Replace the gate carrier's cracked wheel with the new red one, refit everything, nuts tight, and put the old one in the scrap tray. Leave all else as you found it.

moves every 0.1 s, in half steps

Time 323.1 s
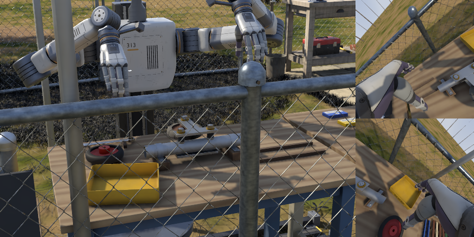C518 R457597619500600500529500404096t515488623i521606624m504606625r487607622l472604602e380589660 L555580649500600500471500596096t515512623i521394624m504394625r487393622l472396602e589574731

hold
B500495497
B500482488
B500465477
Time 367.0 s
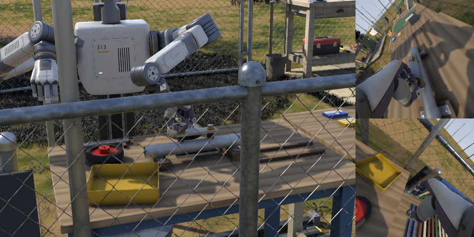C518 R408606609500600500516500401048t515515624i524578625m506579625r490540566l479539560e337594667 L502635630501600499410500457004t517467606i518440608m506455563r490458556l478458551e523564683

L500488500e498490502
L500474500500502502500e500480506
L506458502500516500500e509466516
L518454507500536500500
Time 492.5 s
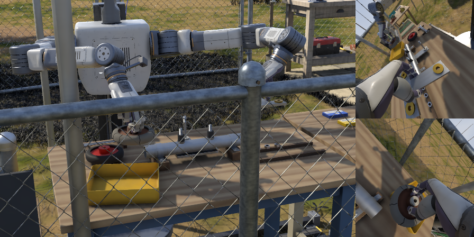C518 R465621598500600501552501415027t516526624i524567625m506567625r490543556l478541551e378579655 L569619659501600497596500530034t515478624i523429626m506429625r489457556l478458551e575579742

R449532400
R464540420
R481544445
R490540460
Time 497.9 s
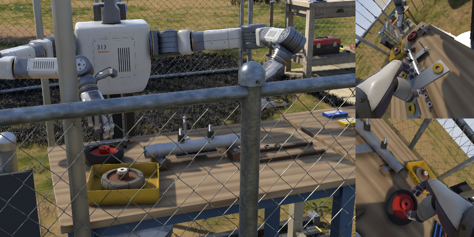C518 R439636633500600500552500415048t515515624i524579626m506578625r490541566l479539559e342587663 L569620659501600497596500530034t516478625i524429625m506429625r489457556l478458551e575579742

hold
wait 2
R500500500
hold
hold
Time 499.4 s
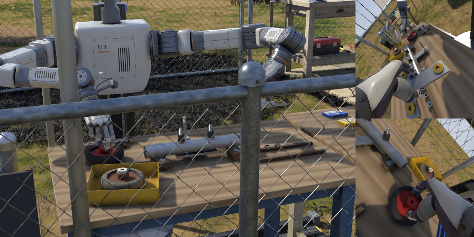C518 R439646634500600500552500415048t515515624i524579626m506578625r490541566l479539559e343592663 L569619659501600497596500529034t515478625i524429625m506429625r489457556l478458551e575579742

hold
R500506502
hold
hold
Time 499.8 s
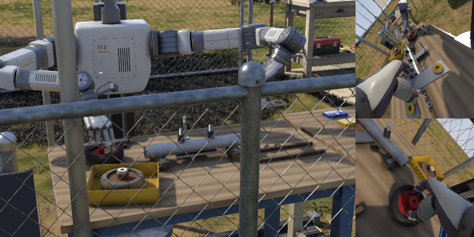C518 R439649634500600500552500415048t515515624i524579626m506578625r490541566l479539559e343593663 L569619659501600497596500529034t515478625i524429625m506429625r489457556l478458551e575579742

R498500500
hold
hold
R498500500
hold
R498500500
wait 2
Rt500505500i500494500m500495500
hold
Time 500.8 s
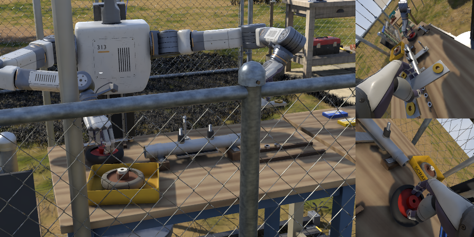C518 R439649633500600500552500415044t515517624i524576626m506576625r490541566l479539559e343593663 L569619659501600497596500529034t515478625i524429625m506429625r489457556l478458551e575579742

Ri500494500m500495500
Rt500504500i500494500m500495500
Rt500504500i500494500m500495500
Ri500494500m500495500
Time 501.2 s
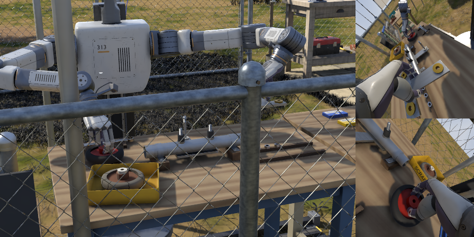C518 R439649633500600500552500415034t515522624i524570626m506571625r490541566l479539559e343593663 L569619659501600497596500529034t515478625i524429625m506429625r489457556l478458551e575579742

Rt500504500i500499500m500495500
Rt500504500m500500499
Rt500501500i499496499m500499499
Rt501510498i499490498m500494498r500500499l500501499
Rt502520494i498485496m500488496r500500497l500500498
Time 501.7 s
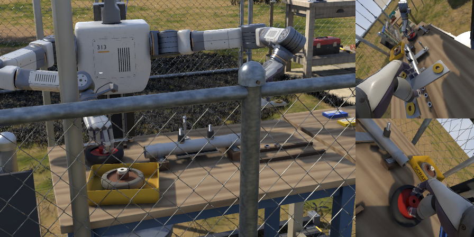C518 R439649633500600500552500415030t515524625i524569626m506570625r490541566l479539559e343593663 L569619659501600497596500529034t515478625i524429625m506429625r489457556l478458551e575579742

Rt502524493i498486496m500487496l501500497
Rt501519495i498489497m500491497r500500497l501501497
Rm499491497r500500497l501501497
hold
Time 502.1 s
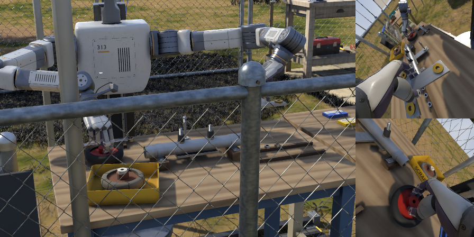C518 R439649633500600500552500415027t515525624i524567626m507567625r490541562l479540556e343593663 L569619659501600497596500529034t515478625i524429625m506429625r489457556l478458551e575579742

Rr500500497l500500498
hold
Rr500501497l500500498
hold
hold
R500498502r500501498l500501499
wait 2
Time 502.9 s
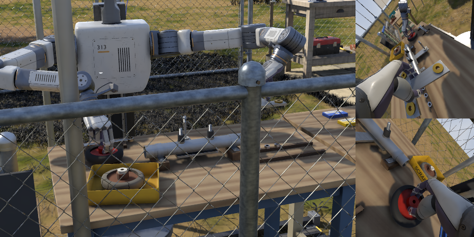C518 R439649633500600500552500415027t515525624i524567626m506567625r490542557l478540552e343593663 L569619659501600497596500529034t515478625i524429625m506429625r489457556l478458551e575579742

R500482502
R502460502r500501499l500501499
R508426504t502521494
R516402505t502523492i499488496m500490496
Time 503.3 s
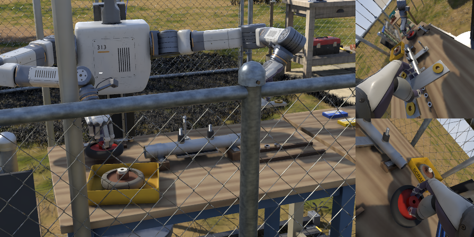C518 R440643634500600500552500415027t515525624i524566626m506567625r490543556l478542551e343590663 L569620659501600497596500529034t515478625i524429625m506429625r489457556l478458551e575579742

R529380511t502526491i498486496m500488496
R543374516t502527490m500487495
R567392527t502527491
R594420537t502526491i498485495
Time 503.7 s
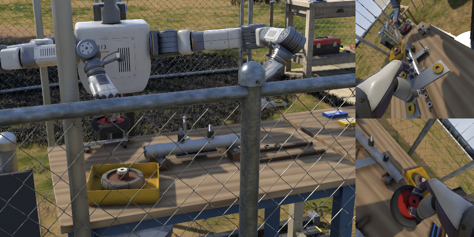C518 R448621636500600500552500415026t515526624i524567626m506568625r490543556l478542551e351579660 L569619659501600497596500529034t515478625i524429625m506429625r489457556l478458551e575579742

R614454546
R625478550
R627492552
R627496554
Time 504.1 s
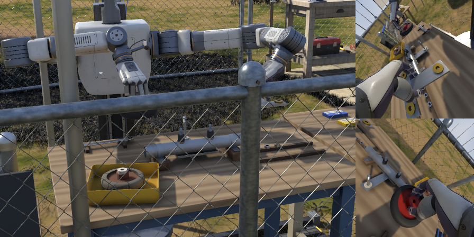C518 R468616644500600500552500415026t515525624i524566625m506568625r490543556l478542551e375574656 L569620659501600497596500529034t515478625i524429625m506429625r489457556l478458551e575579742

R629496554
R627496554
R614498548
R598502543
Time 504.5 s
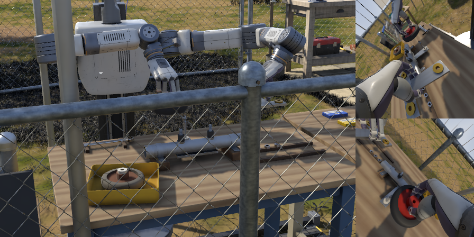C518 R495616655500600500552500415026t515525624i524566625m506568625r490543556l478542551e400571658 L569620659501600497596500529034t515478625i524429625m506429625r489457556l478458551e575579742

R568510535
R539514526
R515512515
hold
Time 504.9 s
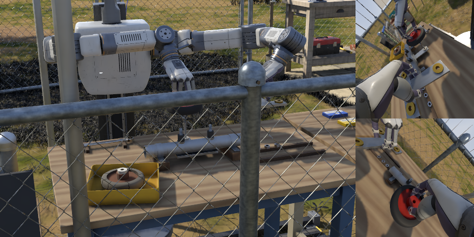C518 R505618660500600500552500415026t515525624i524566625m506568625r490543556l478542551e411572661 L569620659501600497596500529034t515478625i524429625m506429625r489457556l478458551e575579742

hold
R498496502
hold
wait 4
R498502502
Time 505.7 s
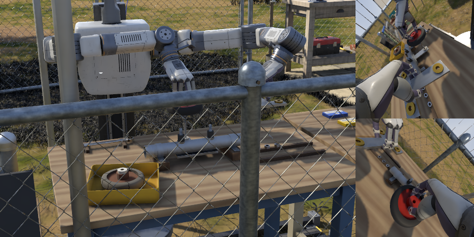C518 R505619661500600500552500415026t515525624i524566625m506568625r490543556l478542551e411572661 L569620659501600497596500529034t515478625i524429625m506429625r489457556l478458551e575579742

R500506502
R500508502
R500506502
R498506502
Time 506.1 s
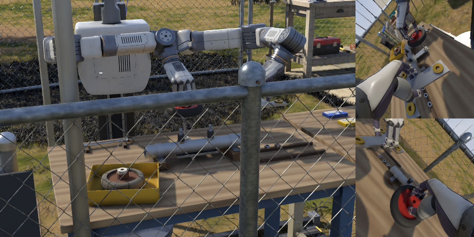C518 R506620661500600500552500415026t515525624i524566625m506568625r490543556l478542551e411573661 L569620659501600497596500529034t515478625i524429625m506429625r489457556l478458551e575579742

R498506502
hold
hold
R498502500
hold
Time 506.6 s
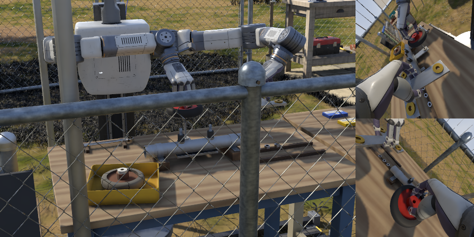C518 R506621661500600500552500415026t515525624i524566625m506567625r490543556l478542551e411573661 L569619659501600497596500529034t515478625i524429625m506429625r489457556l478458551e575579742

hold
R498500500
R500494500
R500492502
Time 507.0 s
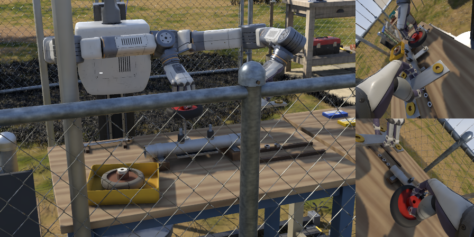C518 R506622660500600500552500415026t515525624i524566625m506567625r490543556l478542551e411574661 L569620659501600497596500529034t515478625i524429625m506429625r489457556l478458551e575579742

R500492504
R498494504
R496496502
R496496500
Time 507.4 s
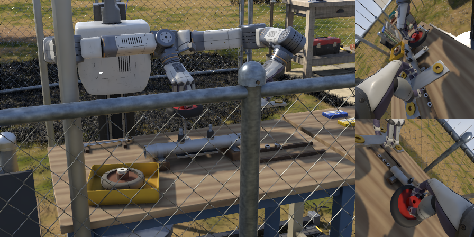C518 R506621661500600500552500415026t515525624i524566625m506567625r490543556l478542551e411573661 L569620659501600497596500529034t515478625i524429625m506429625r489457556l478458551e575579742

R498498500
hold
R500500502
hold
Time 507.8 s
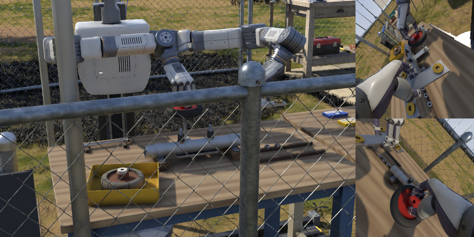C518 R506621660500600500552500415026t515525624i524566625m506567625r490543556l478542551e411574661 L569619659501600497596500529034t515478625i524429625m506429625r489457556l478458551e575579742

R498500502
hold
hold
hold
